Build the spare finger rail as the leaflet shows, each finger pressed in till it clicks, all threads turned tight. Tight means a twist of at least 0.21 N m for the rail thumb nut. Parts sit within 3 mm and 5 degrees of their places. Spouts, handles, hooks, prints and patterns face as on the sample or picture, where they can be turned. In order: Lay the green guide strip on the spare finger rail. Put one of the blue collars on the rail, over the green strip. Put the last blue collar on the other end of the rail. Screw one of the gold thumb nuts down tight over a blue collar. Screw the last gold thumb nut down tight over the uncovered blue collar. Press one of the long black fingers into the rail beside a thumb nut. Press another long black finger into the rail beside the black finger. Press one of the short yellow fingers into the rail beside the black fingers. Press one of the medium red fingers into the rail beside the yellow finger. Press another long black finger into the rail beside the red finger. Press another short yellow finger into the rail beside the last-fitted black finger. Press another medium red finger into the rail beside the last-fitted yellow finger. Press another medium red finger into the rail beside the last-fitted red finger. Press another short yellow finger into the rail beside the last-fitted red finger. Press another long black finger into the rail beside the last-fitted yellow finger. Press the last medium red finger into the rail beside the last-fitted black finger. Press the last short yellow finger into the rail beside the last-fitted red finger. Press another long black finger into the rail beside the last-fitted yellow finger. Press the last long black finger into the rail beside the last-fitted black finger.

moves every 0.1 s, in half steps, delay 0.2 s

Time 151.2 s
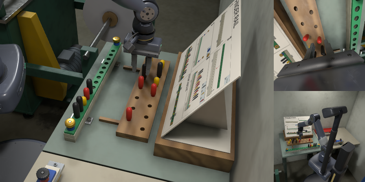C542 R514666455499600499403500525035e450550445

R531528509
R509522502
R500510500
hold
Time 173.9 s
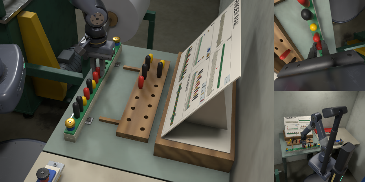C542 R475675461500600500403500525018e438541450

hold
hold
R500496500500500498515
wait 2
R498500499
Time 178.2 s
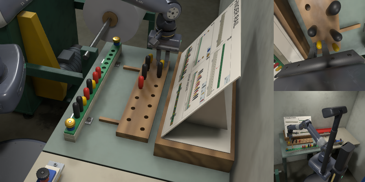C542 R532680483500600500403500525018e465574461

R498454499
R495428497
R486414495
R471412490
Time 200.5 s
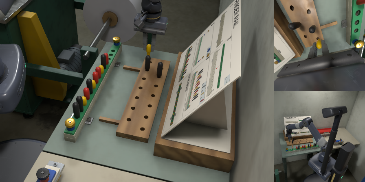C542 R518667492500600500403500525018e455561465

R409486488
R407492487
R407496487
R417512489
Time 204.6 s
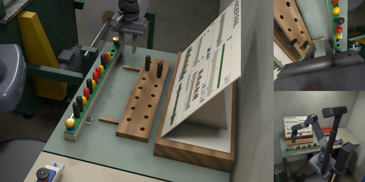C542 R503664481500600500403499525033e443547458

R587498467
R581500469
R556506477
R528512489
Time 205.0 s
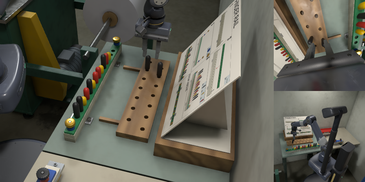C542 R523663473499600500403499525033e454556455

R511508495
hold
hold
hold
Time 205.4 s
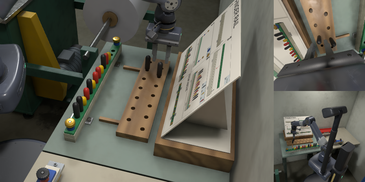C542 R529665471500600500403500525033e459562453

hold
hold
R498498500
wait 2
R498498499
hold
R498500499
R500508498
R500518498
R500530498
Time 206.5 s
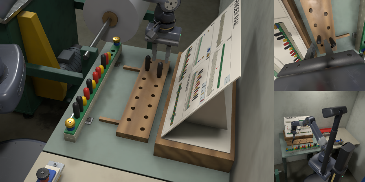C542 R529665471500600500403500525033e459561453

R498538500
R498534500
R498524499
R500512498
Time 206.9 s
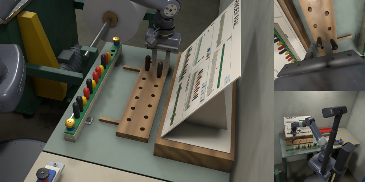C542 R529672471500600500403500525033e461565454

hold
hold
R498498499500500500476
hold
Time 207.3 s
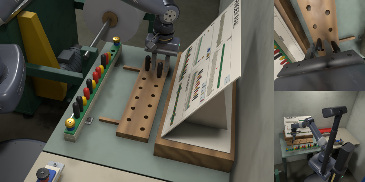C542 R529675471500600500403500525033e463566454

hold
hold
hold
hold
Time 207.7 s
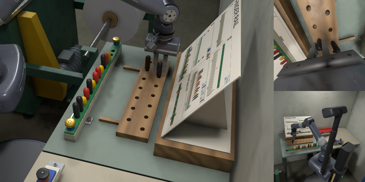C542 R529675471500600500403500525018e463566454

R498496499
R498484499
R498466499
R498438500
R492416502
R476410510
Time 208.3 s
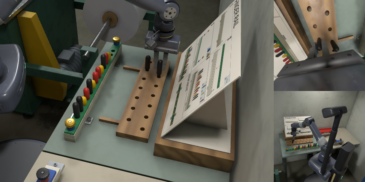C542 R529673471500600500403500525018e461564454

R456424521
R434456534
R417490542
R412514543
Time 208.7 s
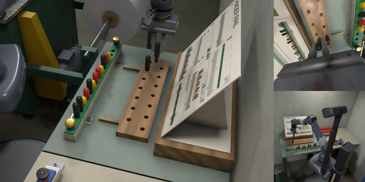C542 R524654473500600500403500525018e453554454

R412524543
R412526543
R414526543
R415526542
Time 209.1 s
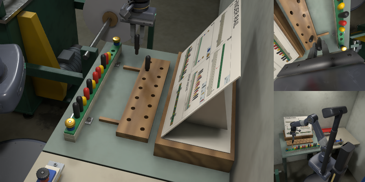C542 R506656484500600500403500524018e443546458

R423526539
R445522527
R465518516
R485508506
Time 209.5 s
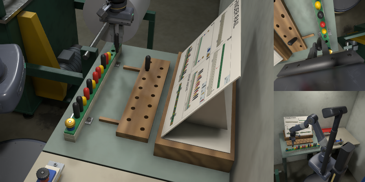C542 R488662493500600500403500525018e436543463

R496502499
hold
hold
hold
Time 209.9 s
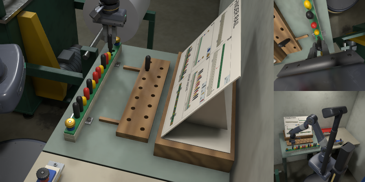C542 R483664496500600500403500525018e435543465

hold
hold
R499498496
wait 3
R500508498
R500518498
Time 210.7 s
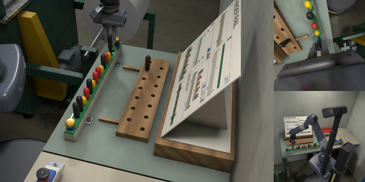C542 R484664495500600500403500525018e435543465

R500526498
R500528498
R500528498
R500530498
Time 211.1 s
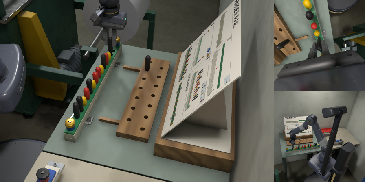C542 R484668495500600500403500525018e437545466

R500530498
R500534498
R500526498
hold
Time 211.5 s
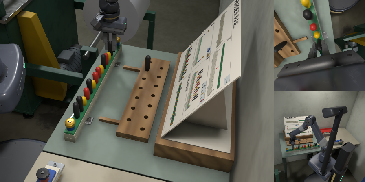C542 R484672495500600500403500525018e439547468

R500520498
R500512498
R500504498
R500498498
R500496498
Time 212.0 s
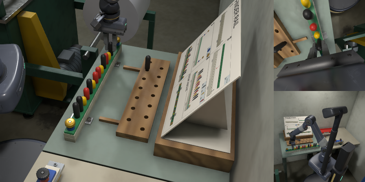C542 R484672495500600500403500525018e439547467

hold
hold
R500496498500500498514
hold
hold
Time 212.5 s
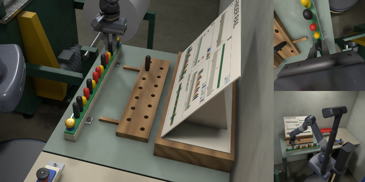C542 R484672495500600500403500525018e439547467

hold
R498492499
R498478499
R505458495
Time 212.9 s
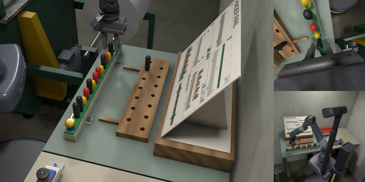C542 R484672495500600500403500525032e439547467

R516438490
R539444481500500500503
R567478470
R585504461
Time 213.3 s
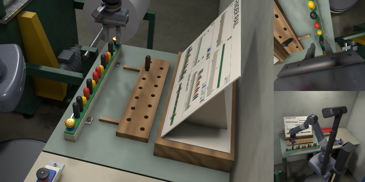C542 R486662494501600500403501525032e435543464

R593510460
R591510460
R587510461
R569512469
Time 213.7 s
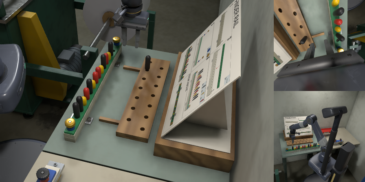C542 R505662486500600500403500525035e444548461

R542514480
R518512490
hold
hold
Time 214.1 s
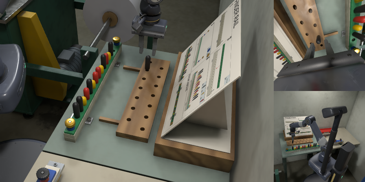C542 R518665480500600500403500525035e453556458

R498498500
hold
R498504499
R498514499
R498526499
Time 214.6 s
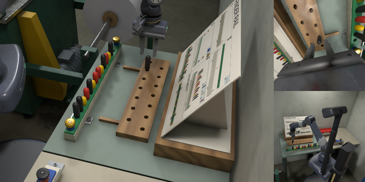C542 R518665480500600500403500525035e454556458

R500536500
R500538500
R500528500
R498516499
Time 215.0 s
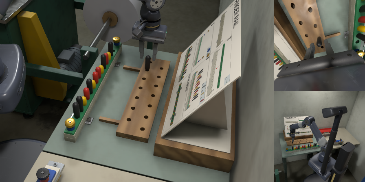C542 R518671480500600500403500525035e456559459

R498506499
hold
hold
R498498499500500500474
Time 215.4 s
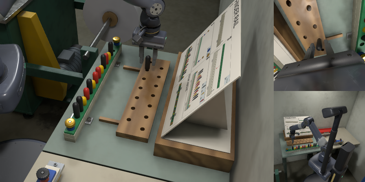C542 R518675480500600500403500525035e457561459

hold
hold
hold
hold
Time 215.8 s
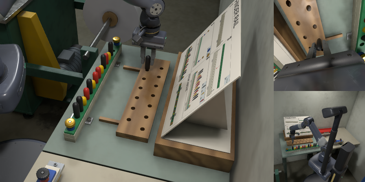C542 R518676480500600500403500525019e457561459

hold
R500492498
R500478498
R494456501
R487434505
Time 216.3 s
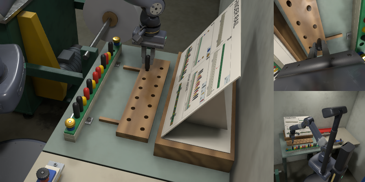C542 R518674480500600500403500525018e457561459

R471432515
R448442531
R431464541
R423480547
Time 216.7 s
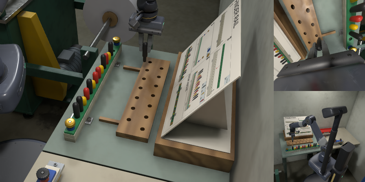C542 R514662483501600500403501525018e451554459

R419490550
R419492550
R426502544
R433520538
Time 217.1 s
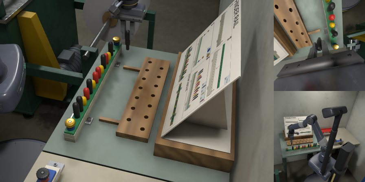C542 R497658494501600499403501525018e440546463

R453530527
R478532513
R494524501
R500508498
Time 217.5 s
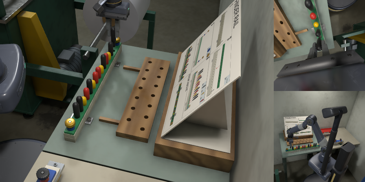C542 R486662502500600499403501525018e435544467

hold
hold
R500508498
R500518498
R500526498
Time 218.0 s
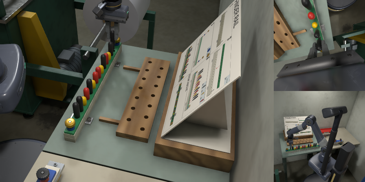C542 R485664502500600500403500525018e436545469

R500526498
R498528499
R500528498
R500528498
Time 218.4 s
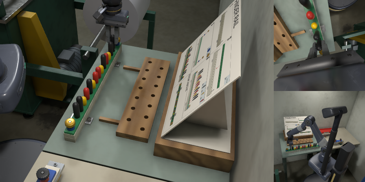C542 R485669502500600499403500525018e438548470

R500530498
R500526498
hold
R500518498
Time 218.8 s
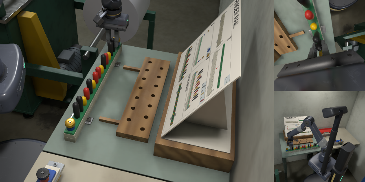C542 R485672502500600500403500525018e440550471

R500512498
R500504498
R500498498
R500496498
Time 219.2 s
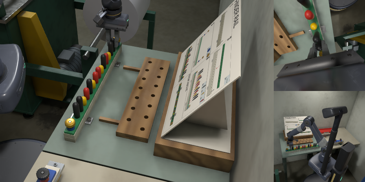C542 R485672502500600500403500525018e440549471

hold
hold
R500496498500500500514
hold
hold
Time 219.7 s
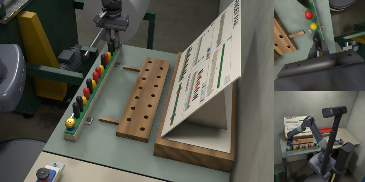C542 R485672502500600500403500525018e440549471

hold
R498490499
R498472499
R500446498
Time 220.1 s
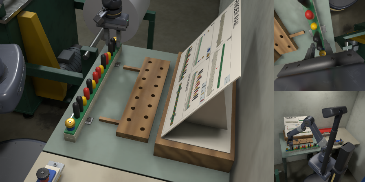C542 R485672502500600499403500525032e440549471

R501418498
R507400494500500500523
R517398492
R521412493
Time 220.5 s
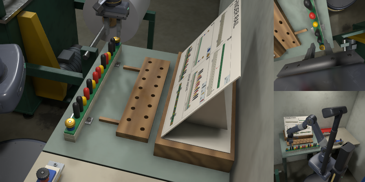C542 R486658502500600500403500524032e435544467

R517438494
R509466496
R503486497
hold
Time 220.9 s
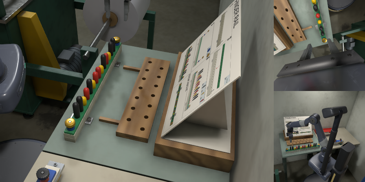C542 R490642501500600500403500524055e429539462

hold
hold
hold
hold
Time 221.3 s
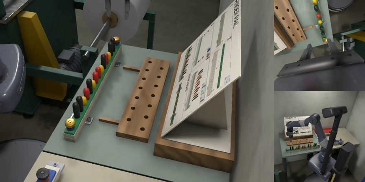C542 R490641501500600499403500524055e429538462

hold
hold
hold
hold
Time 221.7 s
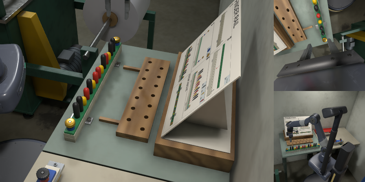C542 R490641501500600499403500524055e429538462

done
